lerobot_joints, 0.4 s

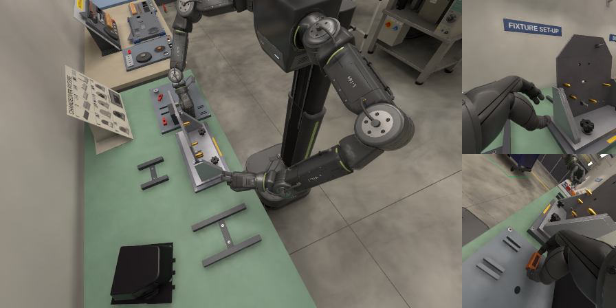R joints 84 40 -133 82 -26 30 81, 469 -181 912, 0 0 -100, 1 100 0, 18, tips 13 18 104, 12 61 105, 5 37 57, -8 34 52, -17 33 46. L joints 61 83 -110 101 53 35 55, 446 314 1035, 30 -73 -62, -89 2 -46, 30, tips 12 -18 104, 20 -61 106, 5 -61 106, -8 -34 56, -18 -33 50. Torso joints 890. Base. Camera 522 691 1701, -14 -56 -82, -92 38 -11
{"right_j1.pos": 84.0, "right_j2.pos": 40.3, "right_j3.pos": -133.4, "right_j4.pos": 82.3, "right_j5.pos": -26.5, "right_j6.pos": 29.5, "right_j7.pos": 81.3, "right_grip.pos": 22, "right_thumb_x.pos": 13.1, "right_thumb_y.pos": 18.2, "right_thumb_z.pos": 104.3, "right_index_x.pos": 11.8, "right_index_y.pos": 60.8, "right_index_z.pos": 105.0, "right_middle_x.pos": 5.3, "right_middle_y.pos": 36.7, "right_middle_z.pos": 56.7, "right_ring_x.pos": -8.1, "right_ring_y.pos": 33.7, "right_ring_z.pos": 51.6, "right_little_x.pos": -17.4, "right_little_y.pos": 33.0, "right_little_z.pos": 46.4, "left_j1.pos": 61.4, "left_j2.pos": 83.0, "left_j3.pos": -110.3, "left_j4.pos": 101.0, "left_j5.pos": 53.2, "left_j6.pos": 35.3, "left_j7.pos": 54.7, "left_grip.pos": 38, "left_thumb_x.pos": 12.3, "left_thumb_y.pos": -17.7, "left_thumb_z.pos": 104.2, "left_index_x.pos": 19.7, "left_index_y.pos": -60.6, "left_index_z.pos": 105.6, "left_middle_x.pos": 5.3, "left_middle_y.pos": -60.5, "left_middle_z.pos": 105.6, "left_ring_x.pos": -8.0, "left_ring_y.pos": -33.7, "left_ring_z.pos": 55.5, "left_little_x.pos": -17.7, "left_little_y.pos": -32.5, "left_little_z.pos": 50.1, "t1.pos": 889.6, "forward.pos": 0.0, "left.pos": 0.0, "turn_left.pos": 0.0}

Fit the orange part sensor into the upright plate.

{"right_j1.pos": 91.0, "right_j2.pos": 45.8, "right_j3.pos": -131.6, "right_j4.pos": 93.3, "right_j5.pos": -40.1, "right_j6.pos": 28.0, "right_j7.pos": 95.2, "right_grip.pos": 4, "right_thumb_x.pos": 15.0, "right_thumb_y.pos": 41.7, "right_thumb_z.pos": 97.2, "right_index_x.pos": 15.6, "right_index_y.pos": 37.5, "right_index_z.pos": 97.9, "right_middle_x.pos": 5.3, "right_middle_y.pos": 36.7, "right_middle_z.pos": 53.8, "right_ring_x.pos": -8.2, "right_ring_y.pos": 33.6, "right_ring_z.pos": 49.6, "right_little_x.pos": -17.4, "right_little_y.pos": 33.0, "right_little_z.pos": 44.3, "left_j1.pos": 61.4, "left_j2.pos": 83.0, "left_j3.pos": -110.3, "left_j4.pos": 101.0, "left_j5.pos": 53.2, "left_j6.pos": 35.4, "left_j7.pos": 54.7, "left_grip.pos": 38, "left_thumb_x.pos": 12.4, "left_thumb_y.pos": -17.4, "left_thumb_z.pos": 103.6, "left_index_x.pos": 19.7, "left_index_y.pos": -60.6, "left_index_z.pos": 105.6, "left_middle_x.pos": 5.3, "left_middle_y.pos": -60.5, "left_middle_z.pos": 105.6, "left_ring_x.pos": -8.0, "left_ring_y.pos": -33.8, "left_ring_z.pos": 54.9, "left_little_x.pos": -17.5, "left_little_y.pos": -32.5, "left_little_z.pos": 50.2, "t1.pos": 889.7, "forward.pos": 0.1, "left.pos": 0.0, "turn_left.pos": 0.0}
